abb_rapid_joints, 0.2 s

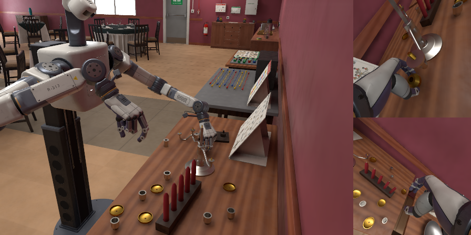R joints 65 80 -46 127 72 -81 45, 470 -330 375, 0 0 -100, 100 1 0, 47, tips 15 16 125, 24 78 125, 6 78 126, -10 41 66, -21 39 60. L joints 37 43 -49 76 77 -49 -38, 589 258 35, 0 0 -100, -64 76 0, 37, tips 15 -19 125, 24 -71 125, 6 -71 125, -10 -41 57, -21 -41 52. Torso joints 721. Base. Camera 842 -1004 769, -29 87 -40, 95 32 2
T_ROB_R: MoveAbsJ [64.8,79.5,-46.4,127.4,71.6,-81.2,44.7], vmax, fine, tool0;
T_ROB_R: g_MoveTo 47.0;
T_ROB_R: Set_thumb [15.0,15.8,124.5];
T_ROB_R: Set_index [23.6,77.6,125.3];
T_ROB_R: Set_middle [6.0,78.0,125.6];
T_ROB_R: Set_ring [-9.6,40.6,66.3];
T_ROB_R: Set_little [-21.0,38.6,60.0];
T_ROB_L: MoveAbsJ [37.0,43.5,-49.1,75.9,77.4,-49.3,-37.9], vmax, fine, tool0;
T_ROB_L: g_MoveTo 36.5;
T_ROB_L: Set_thumb [15.0,-19.2,124.5];
T_ROB_L: Set_index [23.7,-70.6,125.4];
T_ROB_L: Set_middle [6.5,-70.9,125.0];
T_ROB_L: Set_ring [-9.5,-40.8,57.0];
T_ROB_L: Set_little [-21.3,-40.5,52.3];
Set_torso [720.7];
Set_base [0.0,0.0,0.0];

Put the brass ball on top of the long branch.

T_ROB_R: g_MoveTo 47.2;
T_ROB_R: Set_thumb [15.1,15.9,124.5];
T_ROB_R: Set_middle [5.9,77.9,125.5];
T_ROB_R: Set_ring [-9.6,40.7,66.5];
T_ROB_R: Set_little [-21.2,39.1,59.5];
T_ROB_L: MoveAbsJ [37.5,44.1,-48.9,77.2,77.3,-50.2,-36.8], vmax, fine, tool0;
T_ROB_L: g_MoveTo 21.1;
T_ROB_L: Set_thumb [16.0,-29.7,123.1];
T_ROB_L: Set_index [22.9,-64.7,124.2];
T_ROB_L: Set_middle [6.5,-66.9,123.9];
T_ROB_L: Set_ring [-9.6,-41.0,56.6];
T_ROB_L: Set_little [-21.3,-41.5,51.4];
Set_base [0.0,-0.1,0.0];
